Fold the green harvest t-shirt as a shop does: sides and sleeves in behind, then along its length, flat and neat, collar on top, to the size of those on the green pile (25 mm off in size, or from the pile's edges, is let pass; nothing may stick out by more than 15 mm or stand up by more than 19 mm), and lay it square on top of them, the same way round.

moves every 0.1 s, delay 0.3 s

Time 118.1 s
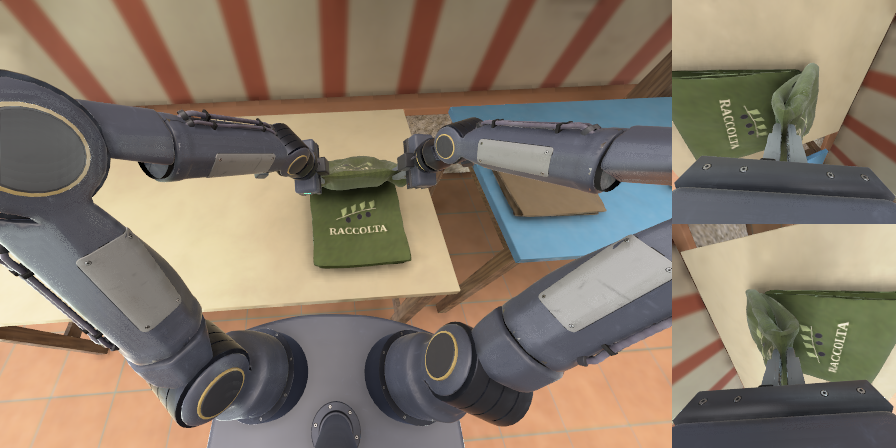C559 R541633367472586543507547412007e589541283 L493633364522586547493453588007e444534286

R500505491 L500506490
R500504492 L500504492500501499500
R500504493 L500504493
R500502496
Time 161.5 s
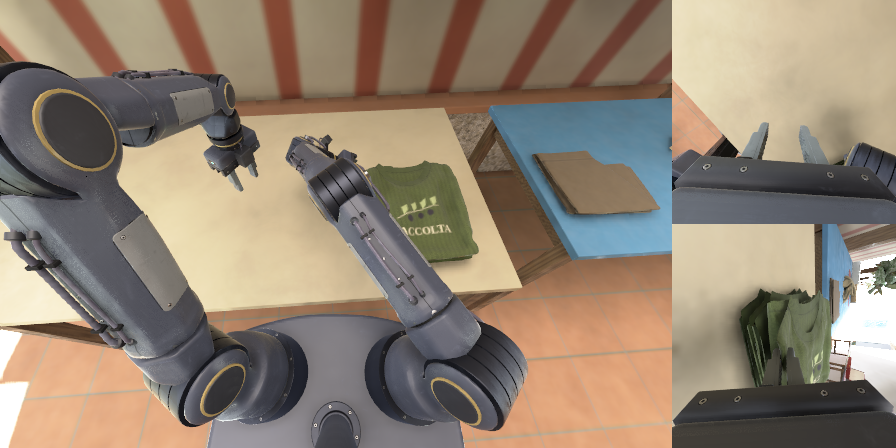C559 R529661387583556505556417501006e505591320 L447631360500600500555500583043e444536290

R504482491500501511500 L512500509500505501500
R504483491501501511500 L513500509500505501500
R504482490501502511500 L514500510501505500500e510505510
R505482489502504510500 L514501510501505500500e510505510
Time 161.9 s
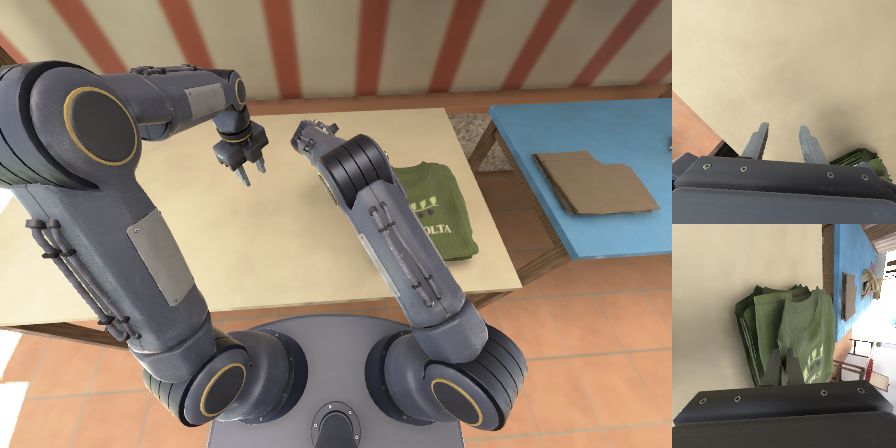C559 R530653383572570504570428500006e512573316 L452632365500600500561500579043e446538295

R506483488502505510500 L514501509500506500500e509506511
R507483486502506510500 L515501509500507500500
R508483485502506510500 L516501509500507500500
R509482484502506510500 L517501510500507500500
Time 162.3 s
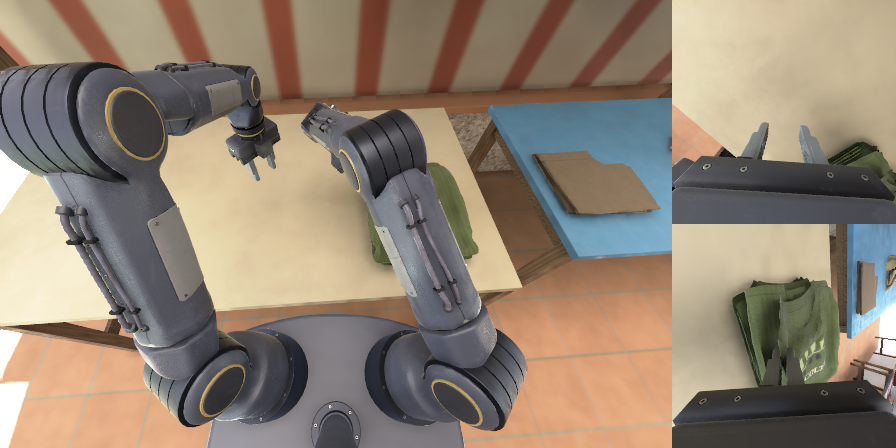C559 R531645379560580503580441494006e520560312 L458632370500600500568500574043e450540299

R510482483502506510500 L518501510501507500500
R511483482503506511500 L518501510501507500500
R511484481503506511500 L517501509500508500500
R510484481502506511500 L517502510500508500500
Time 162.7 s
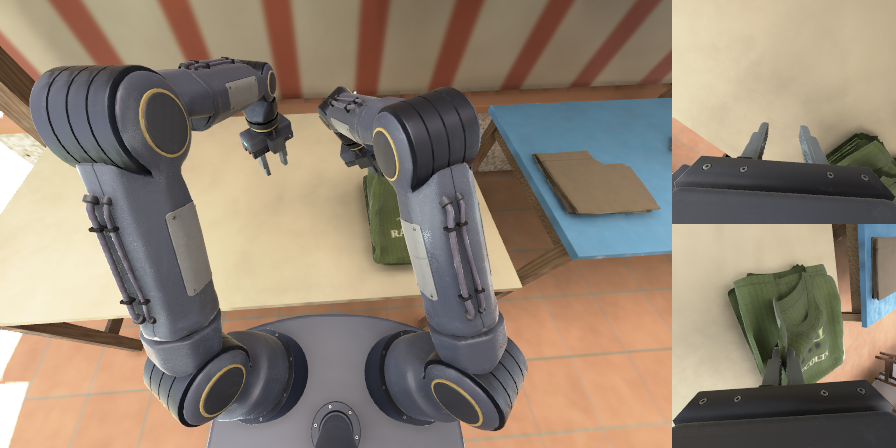C559 R535638372547588501587454485006e530549305 L465633375500600500575500566043e454542303

R510484482502506510500 L517502510500507500500
R510485482502506510500e522485480 L517502509500507500500
R511486482502507509500 L517501508500507500500
R510486482501509507500 L517501507501506499500
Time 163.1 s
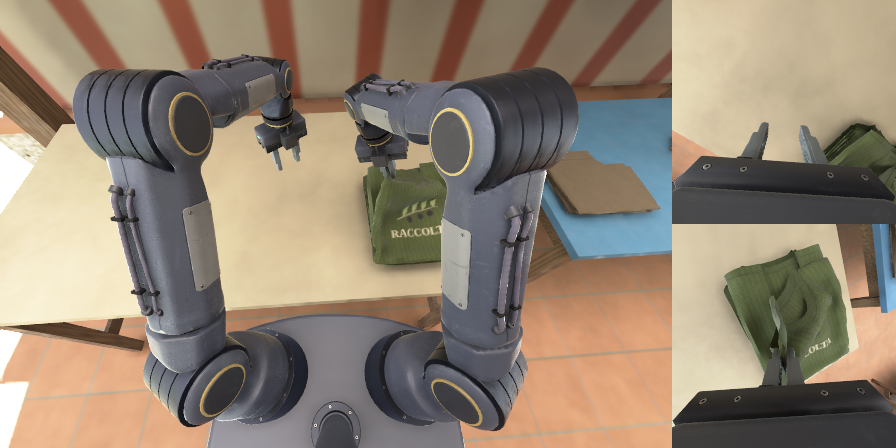C559 R539632366534594502592468477006e539542299 L472634379499600500582500558043e456545307

R510487482501510506500 L517502507501506499500
R510488482501510506500 L515502507500506500500
R511488482500509506500 L515502506500506500500
R510488483500509506500 L514501505500506500500
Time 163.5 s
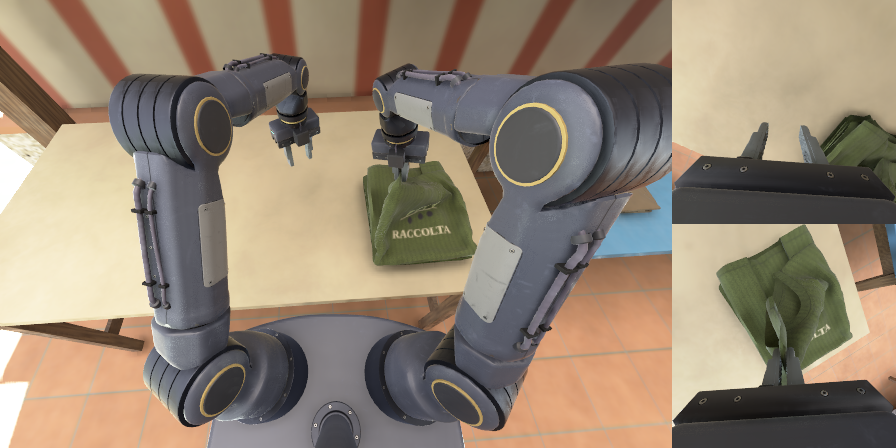C559 R543626358522598501591480465006e548535290 L479635383500600500587500550043e459549311

R510489483501509505500 L513501505500506500500
R510490484501509505500 L513501505501505500500
R509490485500509505500 L512501504501505500500
R509491485500508505500 L510501503500504500500
